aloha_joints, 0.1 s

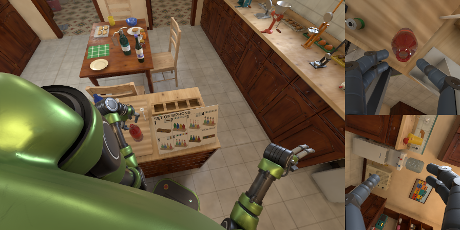R joints 9 -6 121 -34 -92 20, 514 -436 300, 64 -73 -24, 42 7 90, 80, tips 0 -49 146, 12 48 147, -12 48 147. L joints 50 -9 130 36 -105 122, 321 424 227, -5 2 -100, 92 -38 -6, 47, tips 0 33 145, 12 -31 146, -12 -32 146. Torso joints 793. Base. Camera 94 31 934, 47 24 -85, 45 -89 0
[0.877, -0.153, 2.272, 0.631, -1.837, 2.136, 0.37, 0.000, 0.033, 0.145, 0.012, -0.031, 0.146, -0.012, -0.032, 0.146, 0.151, -0.111, 2.118, -0.597, -1.612, 0.341, 0.63, 0.000, -0.049, 0.146, 0.012, 0.048, 0.147, -0.012, 0.048, 0.147, 0.793, 0.000, 0.000, 0.000]

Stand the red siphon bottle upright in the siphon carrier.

[0.872, -0.169, 2.235, 0.610, -1.774, 2.133, 0.38, 0.000, 0.032, 0.145, 0.012, -0.031, 0.146, -0.012, -0.032, 0.147, 0.151, -0.111, 2.118, -0.597, -1.612, 0.341, 0.63, 0.000, -0.048, 0.146, 0.012, 0.049, 0.147, -0.012, 0.049, 0.147, 0.793, 0.000, 0.000, 0.000]
